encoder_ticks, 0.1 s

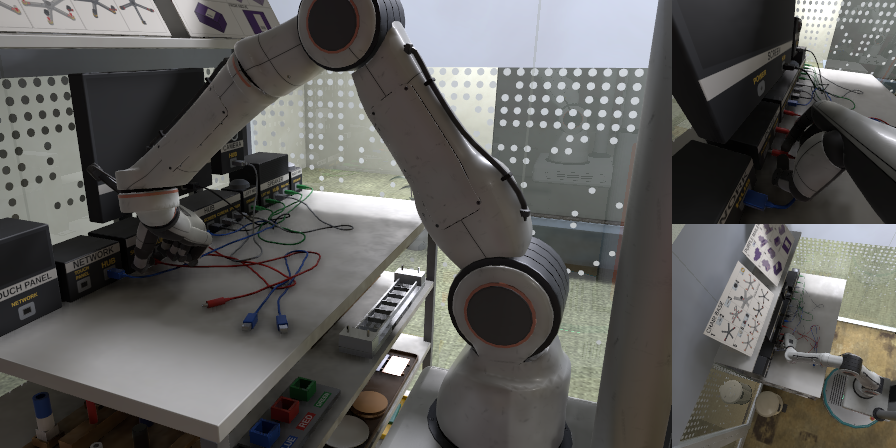R joints 2 27 101 -82 49 137, 752 -167 14, 52 -5 -85, -2 -100 5, 0, tips 25 52 154, 26 79 157, 10 64 89, -15 61 79, -31 59 72. Torso joints 442. Base. Camera -1 608 415, 40 -87 -30, -91 -42 -1
2073,2361,3202,1115,2607,3608,0,25,52,154,26,79,157,10,64,89,-15,61,79,-31,59,72,442,0,0,2048

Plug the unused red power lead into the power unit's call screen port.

2073,2371,3185,1124,2613,3594,1,26,58,152,27,73,154,10,64,90,-15,61,79,-30,59,72,442,0,0,2048
